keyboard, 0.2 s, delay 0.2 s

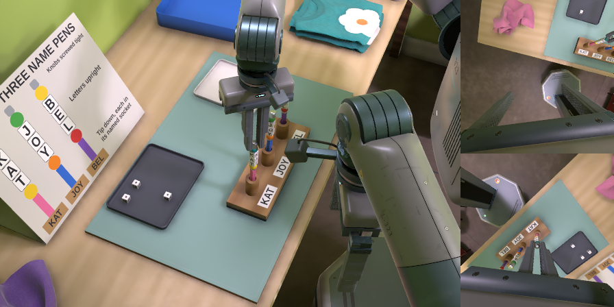R 47 902 781, 0 100 0, -96 0 -27, 14. L 165 766 466, 0 100 0, 3 0 100, 128. Base. Camera 1098, 0 77 64, 100 0 0

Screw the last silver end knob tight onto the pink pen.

R> q25 z10
